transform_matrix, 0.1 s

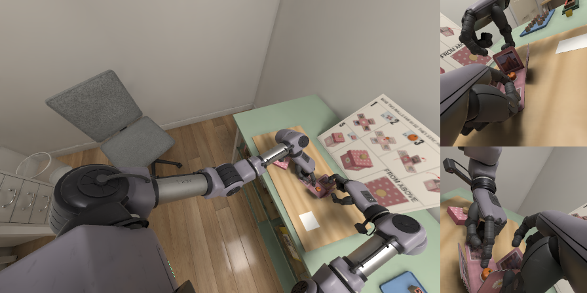R 665 -78 68, 7 42 -90, 51 77 40, 22, tips 16 21 109, 23 74 110, 5 44 74, -11 40 66, -27 38 59. L 637 24 1, -5 -27 -96, -37 90 -23, 0, tips 32 -78 94, 26 -110 121, 5 -40 64, -11 -37 59, -27 -36 54. Base. Camera 198 55 681, 28 41 -87, 82 -57 0
right matrix: -0.860 0.506 0.070 0.665 0.485 0.765 0.424 -0.078 0.161 0.398 -0.903 0.068; gripper: 0.022; thumb: 0.016 0.021 0.109; index: 0.023 0.074 0.110; middle: 0.005 0.044 0.074; ring: -0.011 0.040 0.066; little: -0.027 0.038 0.059
left matrix: -0.927 -0.370 -0.053 0.637 -0.344 0.900 -0.269 0.024 0.147 -0.232 -0.962 0.001; gripper: 0.000; thumb: 0.032 -0.078 0.094; index: 0.026 -0.110 0.121; middle: 0.005 -0.040 0.064; ring: -0.011 -0.037 0.059; little: -0.027 -0.036 0.054
base: 0.000 0.000 0.000

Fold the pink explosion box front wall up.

right matrix: -0.850 0.521 0.073 0.663 0.495 0.746 0.445 -0.063 0.177 0.414 -0.893 0.067; gripper: 0.024; thumb: 0.015 0.019 0.109; index: 0.023 0.073 0.110; middle: 0.005 0.044 0.073; ring: -0.011 0.041 0.066
left matrix: -0.926 -0.372 -0.060 0.635 -0.346 0.902 -0.257 0.024 0.149 -0.217 -0.965 -0.003; index: 0.026 -0.105 0.123; middle: 0.005 -0.040 0.065; ring: -0.011 -0.038 0.059
